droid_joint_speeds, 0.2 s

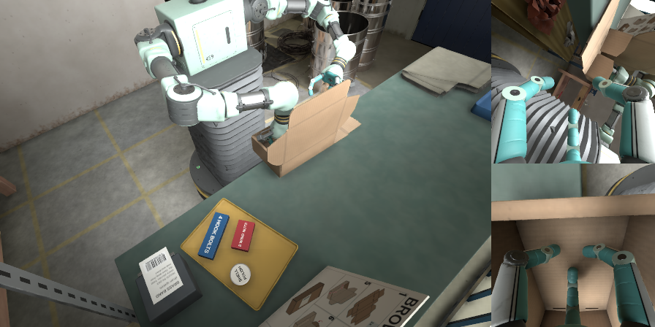R joints 91 14 -102 90 -118 94 82, 504 -20 795, 2 -1 -100, -82 57 -2, 39, tips 0 -31 145, 22 12 144, -23 12 144. L joints -2 76 -22 107 -50 52 -55, 388 287 799, 30 -87 -38, 82 3 58, 68, tips 0 42 147, 36 -21 147, -36 -21 147. Torso joints 259. Base. Camera 954 -430 1503, -54 30 -78, 59 80 -10

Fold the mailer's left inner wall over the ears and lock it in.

[0.00, 0.00, 0.00, 0.00, 0.00, 0.00, 0.00, 0.66, 0.000, 0.000, 0.000, 0.000, 0.000, 0.000, 0.000, 0.000, 0.000, 0.08, -0.25, -0.15, -0.30, -0.17, 0.17, -0.20, 0.52, 0.000, 0.000, 0.000, 0.000, 0.000, 0.000, 0.000, 0.000, 0.000, 0.000, 0.000, 0.000, 0.00]
